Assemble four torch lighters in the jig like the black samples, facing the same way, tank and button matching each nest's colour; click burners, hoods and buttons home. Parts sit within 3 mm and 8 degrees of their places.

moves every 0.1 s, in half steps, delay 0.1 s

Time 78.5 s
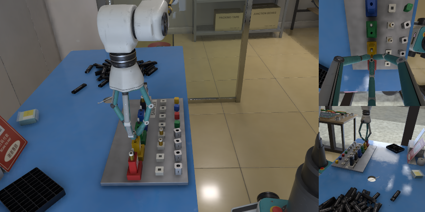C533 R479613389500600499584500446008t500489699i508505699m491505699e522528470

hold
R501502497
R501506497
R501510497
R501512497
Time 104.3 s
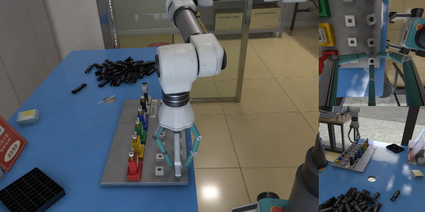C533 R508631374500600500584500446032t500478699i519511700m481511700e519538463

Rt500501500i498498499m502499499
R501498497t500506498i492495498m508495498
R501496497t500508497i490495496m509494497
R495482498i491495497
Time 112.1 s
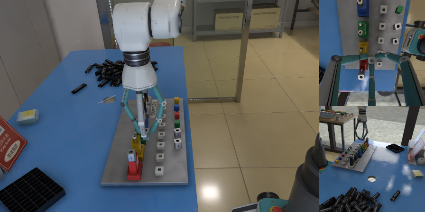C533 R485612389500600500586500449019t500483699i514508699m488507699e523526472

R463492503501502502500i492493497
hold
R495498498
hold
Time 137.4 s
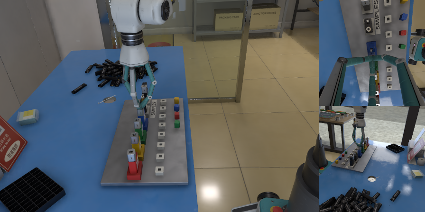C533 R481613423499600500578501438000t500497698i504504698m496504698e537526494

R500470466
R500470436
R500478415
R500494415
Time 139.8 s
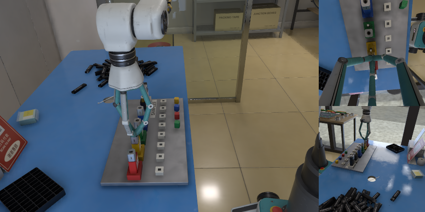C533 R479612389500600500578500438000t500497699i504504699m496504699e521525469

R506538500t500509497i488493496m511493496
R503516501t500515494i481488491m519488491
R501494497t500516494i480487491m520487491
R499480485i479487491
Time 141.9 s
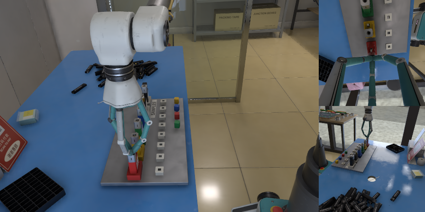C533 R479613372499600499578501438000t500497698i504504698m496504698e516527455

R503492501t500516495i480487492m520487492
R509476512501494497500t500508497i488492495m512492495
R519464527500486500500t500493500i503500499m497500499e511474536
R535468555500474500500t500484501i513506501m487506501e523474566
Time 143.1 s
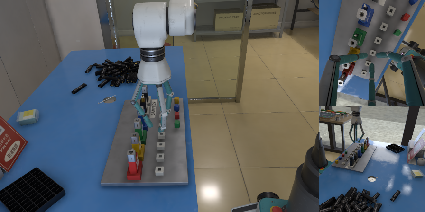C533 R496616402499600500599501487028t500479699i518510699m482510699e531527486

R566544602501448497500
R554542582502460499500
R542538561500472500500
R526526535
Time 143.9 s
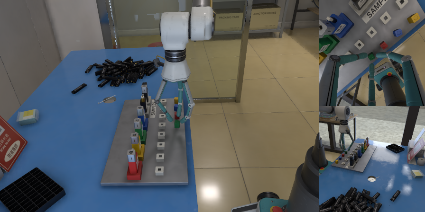C533 R510627424500600499597500524028t500479699i518510699m482510699e548531504

hold
R499504498500496500500
R499514498500492500500
R501522497500490500500
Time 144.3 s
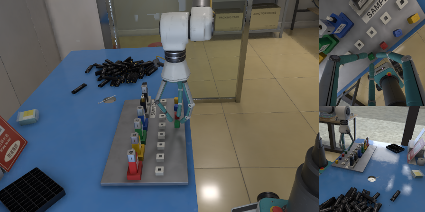C533 R510627424500600500597500525028t500479699i518510699m482510699e547531504

R501522497
R501516497
hold
R501504497
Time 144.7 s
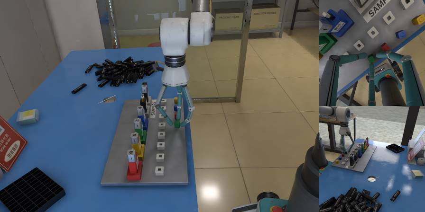C533 R510631424500600500596500529028t500479699i518510699m482510699e547533504

hold
Rt500505500i496498500m505498500
Rt500510500i491495500m509495500
Rt500503499i495498499m504497499
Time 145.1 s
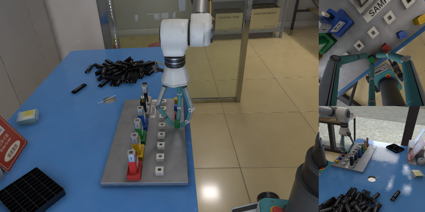C533 R510631424500600500596500529026t500481699i517510699m483510699e547534504

Rt500505498i492496497m508495497
R499490496i495497497
R493474494500498500500t500507498i494497498m508495497
R474456488500494500500t500504500i497499500m505496499
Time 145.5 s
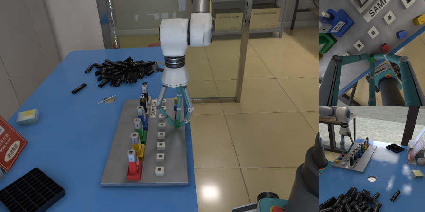C533 R510631424500600500596500529015t500485699i511506698m488508699e547534504

R449442476500490500500
R425432466500486500500t500503499i497498499m505495498
R410428459500482500500e451456450
R402426455501480502500e449454444
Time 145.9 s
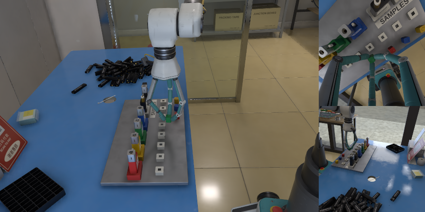C533 R503623421500600500594500533015t500485699i511506699m487508700e543529500

R400428454501478502500
R410440459501482502500
R425456466500486500500
R448474475
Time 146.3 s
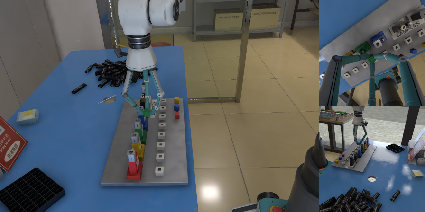C533 R485611414500600500590500544015t500485699i511506698m488508699e535522491

hold
hold
Rt500504499i497499499m504495498
R501498497501500502500
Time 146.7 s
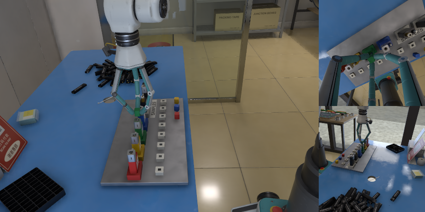C533 R480609411500600500589500547015t500485699i511506698m488508699e531521486

hold
hold
R502502499499500498500
R502508499500500494500
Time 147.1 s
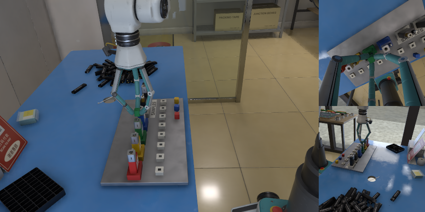C533 R480609411500600500588500547015t500485699i510506698m487507699e531522486

R502514499
R502520499
R502526499
R501528497
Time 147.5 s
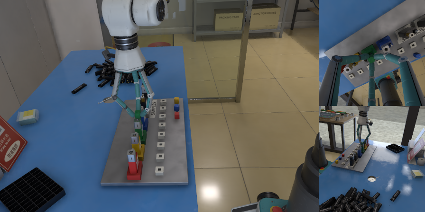C533 R480612411503600500588498547015t500485699i510506698m487507699e531523486

R501520497
R501512497
hold
hold
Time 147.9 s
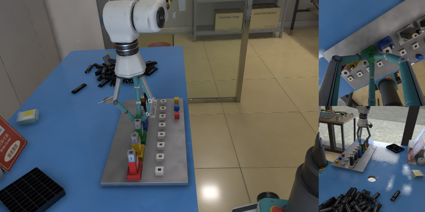C533 R480615412503600500588498547015t500485699i510506698m487507699e530525485

hold
R501498497t500503499i499499499m504496498
Rt500501500i500499500m501499500
Rt500499500i501500500m499500500
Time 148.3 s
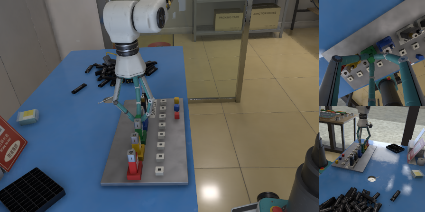C533 R480615412503600500588498547016t500485699i511506698m487507699e530525486

Rt500499500i501501500m499501500
Rt500498500i502501500m498501500
Rt500497500i502502500m498501500
Rt500496500i503502500m497501500
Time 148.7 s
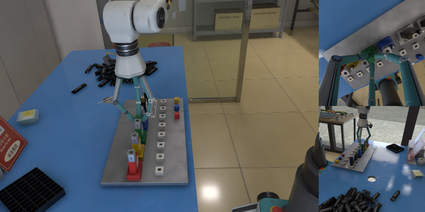C533 R480615412503600500588498547020t500483699i513507698m485509699e530525485

Rt500498500
R502494499i503502500m498501500
R504476500i503502501
R510458509500502500500
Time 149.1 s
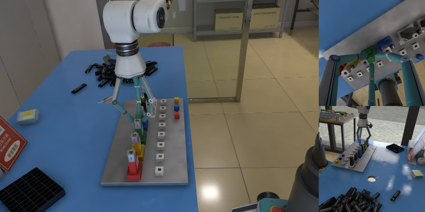C533 R480615412503600500588498547026t500480699i516509698m482510699e530525485

R528460530500506500500t500499500e528476536
R551478558500512500500e548484559
R569506583501518502500e569498581
R581528598501524502500i501500500e586512594
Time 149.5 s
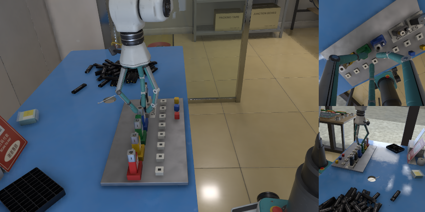C533 R485610417502600499590498543028t500479699i517510699m482510699e534522490

R587542602501526502500
R590550603501528502500
R590554603501526502500
R586554598503524501500
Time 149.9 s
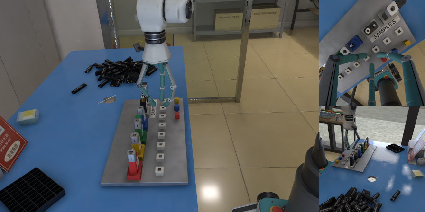C533 R497616432501600499595500531029t500479699i518510699m482510699e549525505

R573548582503520501500
R554542559500514500500
R532528535500508500500
R516516515
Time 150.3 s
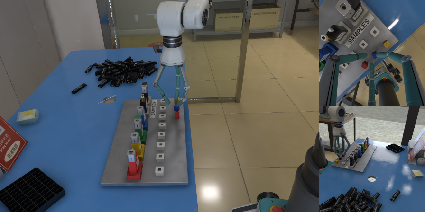C533 R509624447500600500598500520029t500479699i518510699m482510699e565530516

hold
hold
hold
R501508497
R501518497500502500500
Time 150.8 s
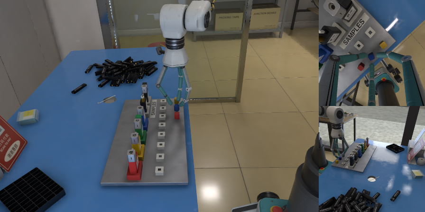C533 R511627449500600499598500518029t500479699i518510699m482510699e567531517

R501524497
R502522499e497506497
R502514499
hold
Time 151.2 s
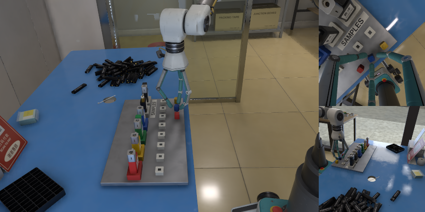C533 R511630449500600499598500518029t500479699i518510699m482510699e567533517

hold
Rt500502500i498499500m502499500
Rt500507500i493496500m507496500
Rt500501500i498499500m502499500
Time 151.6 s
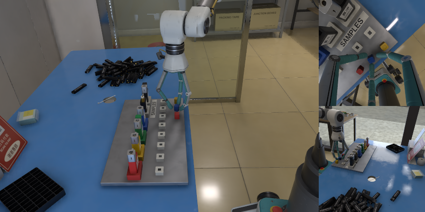C533 R511631449500600499598500517028t500479699i518510699m482510699e567532517

Rt500505499i493496498m507496498
R500496496t500507498i491495497m509495497
R495482491502498499500
R484464485502496499500i495497498m507495497
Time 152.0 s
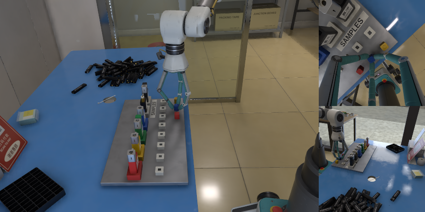C533 R511631449500600499598500517015t500485699i510506698m488508699e567532517

R459446470500488500500t500503499i498499499m504496498
R436434453500480500500
R415430438500472500500
R406428430500468500500t500504499
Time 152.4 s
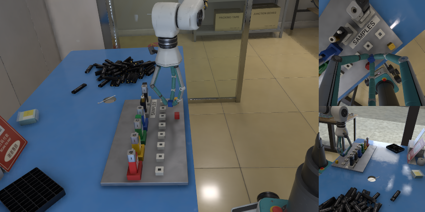C533 R504623444500600500597500525015t500484699i511506698m488508699e561529514

R403428427500466500500e416460435
R406432430501468502500
R418446439501474502500m504495499
R435466452501482502500
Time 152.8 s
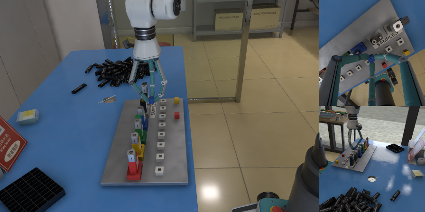C533 R490613434500600500592500540015t500484699i511506698m488508699e547523504

R461482470
R481492484
R495496493
hold
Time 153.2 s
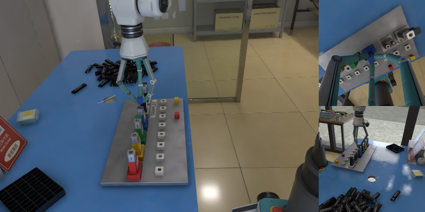C533 R481609428500600500588500547015t500484699i511506698m488507699e540521497

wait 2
R502502499500506500500
R504506500500512500500
R504512500
R504518499i498500500m504494498
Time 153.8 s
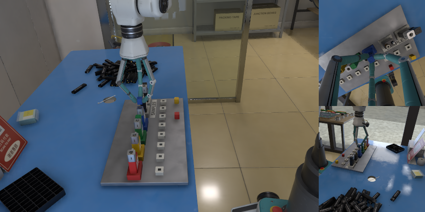C533 R481610428500600500589500545015t500484699i511506698m488507699e540522497

R501526497
R501528497
R501522497
hold
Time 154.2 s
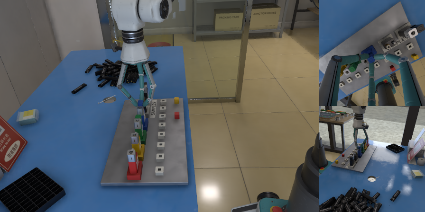C533 R481614429500600500591500542015t500484699i510507698m487507699e540524497

Ri499498500m505495498
hold
hold
Ri499499499m504496498
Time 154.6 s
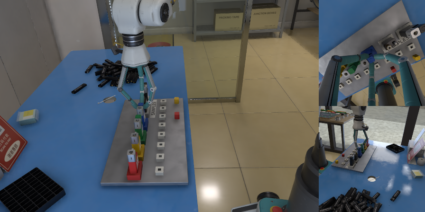C533 R481615429500600500591500542015t500484699i511506699m487507699e540525497

Rt500502500i499500500m502498499
Rt500499500i500501500m499500500
Rt500499500i501501500m499500500
Rt500498500i502501500m498501500
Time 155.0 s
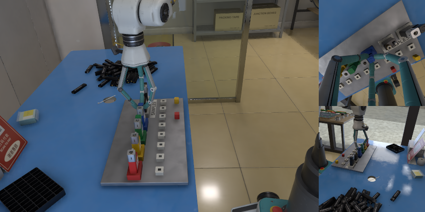C533 R481615429500600500591500542017t500484699i511506699m487508699e540525497

Rt500498500i503501500m498501500
Rt500497500i503501500m497501500
Rt500498500i504502500m497502500
Ri504502500
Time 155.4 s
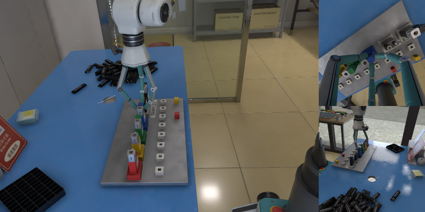C533 R481615429500600500591500542022t500481699i514508699m484509699e540525497

hold
hold
R504486500
R508470505
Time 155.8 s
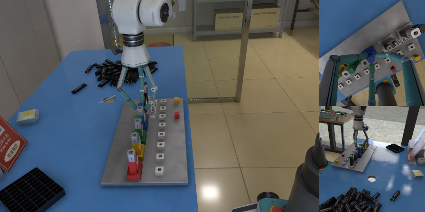C533 R481615429500600500591500542028t500480699i517510699m482510699e540525497

R524468523500502500500e526482524
R545480545i501501500e549488546
R566502567500504500500t500499500e571500563
R578520584500504500500e587514572
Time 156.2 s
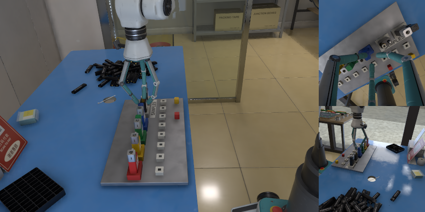C533 R484612432500600500591500542028t500480699i518510699m482510699e544522500

R585532592500504500500e598520574
R589540595499504498500
R590542592499506498500
R587546589
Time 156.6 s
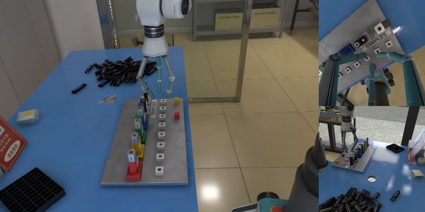C533 R495615444499600500592501540029t500479699i518511699m482510699e559525512

R572546573502504499500
R554546554
R533534531
R518520513
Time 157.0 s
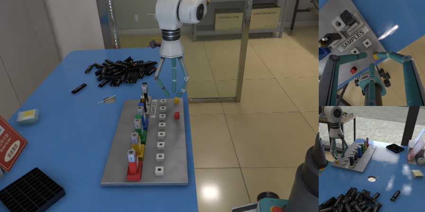C533 R509624459500600499593500537029t500479699i518511699m482510699e574529520

hold
hold
hold
R502510499
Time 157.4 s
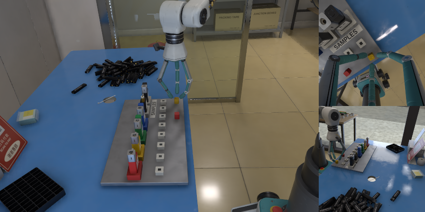C533 R511627461500600500593500537029t500479699i518511699m482510699e576531521

R501520497
R501524497
R501520497
R501512497
